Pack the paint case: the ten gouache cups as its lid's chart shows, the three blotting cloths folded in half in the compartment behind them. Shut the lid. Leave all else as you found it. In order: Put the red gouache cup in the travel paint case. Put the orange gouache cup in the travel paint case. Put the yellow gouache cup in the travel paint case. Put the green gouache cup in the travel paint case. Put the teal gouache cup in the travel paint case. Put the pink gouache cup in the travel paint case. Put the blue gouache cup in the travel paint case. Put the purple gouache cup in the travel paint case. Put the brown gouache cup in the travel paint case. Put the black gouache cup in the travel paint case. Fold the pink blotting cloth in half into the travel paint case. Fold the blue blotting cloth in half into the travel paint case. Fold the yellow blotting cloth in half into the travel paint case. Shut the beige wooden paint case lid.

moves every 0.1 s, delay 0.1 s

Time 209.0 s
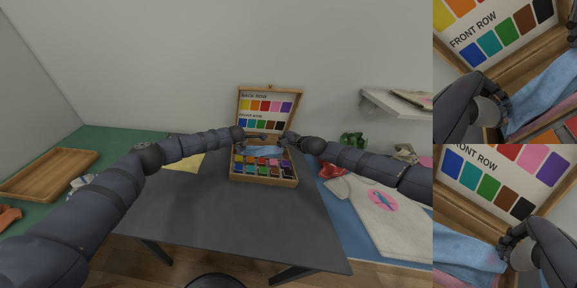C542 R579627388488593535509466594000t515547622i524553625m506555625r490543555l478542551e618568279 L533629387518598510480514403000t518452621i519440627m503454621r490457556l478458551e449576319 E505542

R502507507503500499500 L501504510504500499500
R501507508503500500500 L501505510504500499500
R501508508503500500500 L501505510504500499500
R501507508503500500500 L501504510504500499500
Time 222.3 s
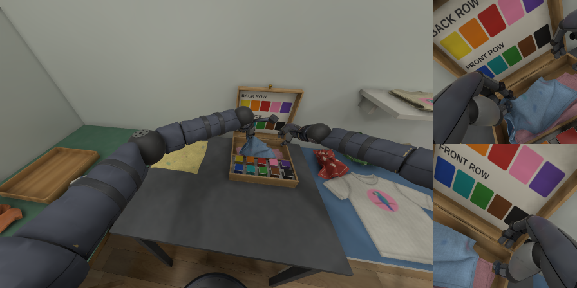C542 R581619390487596526509475596031t515524624i524569625m506569625r490540566l479539560e616558282 L538611384518598505480509402000t520449620i530443626m505456620r490457556l478458551e452566321 E505542

L498505489
L498505489
L498505490
L498505490
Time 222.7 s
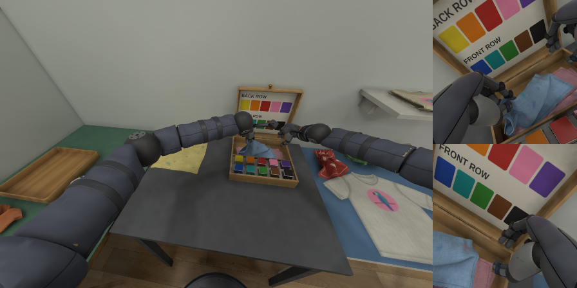C542 R581619390487596526509475596031t515524624i524569625m506569625r490540566l479539560e616558282 L537613379518598505480509402000t520449620i530443626m505456620r490457556l478458551e449568321 E505542

L497505490
L497506490
L498506490
L498505490e494500500
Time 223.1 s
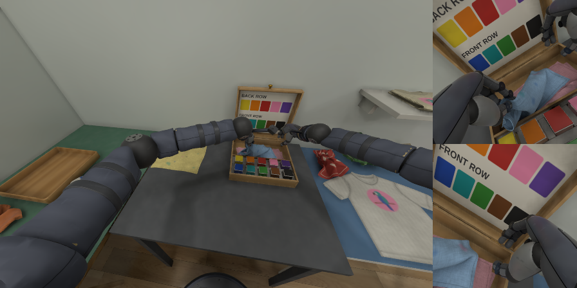C542 R581619390487596526509475596031t515524624i524569625m506569625r490540566l479539560e617558282 L536616375518598505480509402000t520449620i530443626m505456620r490457556l478458551e446570321 E505542

L498504491
L498503493
L499503495
hold
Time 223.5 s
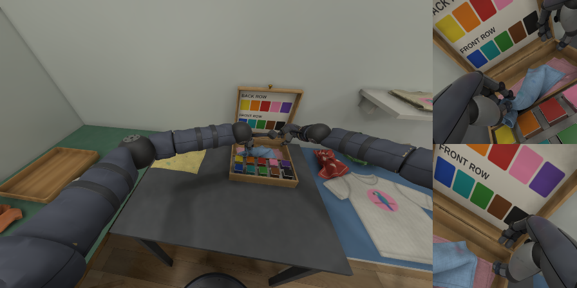C542 R581619390487596526509475596031t515524624i524569625m506569625r490540566l479539560e617558282 L535618371518598505480509402000t520449620i530443626m505456620r490457556l478458551e444571321 E505542

Lt500478487
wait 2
R498500500 L498499501
R496500500498499500500t500499500i500501500m500501500 L496499502
R492500500496497499500 L492499503
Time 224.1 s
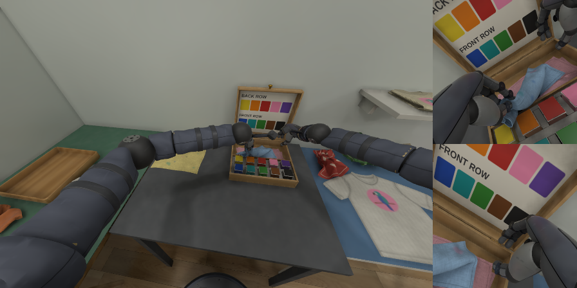C542 R580619390487596526509475596031t515524624i524569625m506569625r490540566l479539560e616558283 L535618371518598505480509402000t520448620i530443626m505456620r490457556l478458551e443571321 E505542

R489498501494496499500i500502500m500502500 L489498504
R487498502493496499500t500499500 L487498506
R487498502493496498500t500499500m500502500 L488498506
R486500501493495498500t500499500i500501500 L488498506
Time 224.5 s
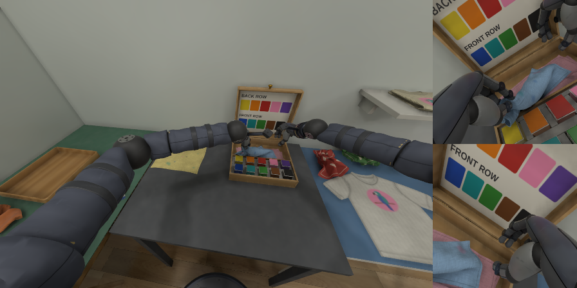C542 R576619390487598518504483598033t515523624i524571625m506571625r490540566l479539560e613556286 L531617373518598505480509402000t520448620i530443626m505456620r490457556l478458551e440571321 E505542

R486499501493495499500t500498500i500501500 L489497505
R486499501493496499500t500499500 L490498505
R486499501493496498500t500499500i500501500m500501500 L490498506
R486500501493495498500t500499500 L491499507
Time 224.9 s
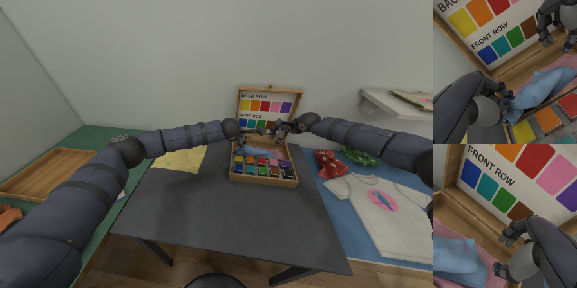C542 R570619390488599505496494600036t515521624i524572625m506572625r490540566l479539560e607554292 L525616376518598505480509402000t520448620i530443626m505456620r490457556l478458551e435570320 E505542

R486500501493495499500i500501500m500501500 L492499507
R486501501493496498500t500499500 L492499506
R486500501493496498500t500499500i500501500m500501500 L492498506
R486500500494496498500 L493498506
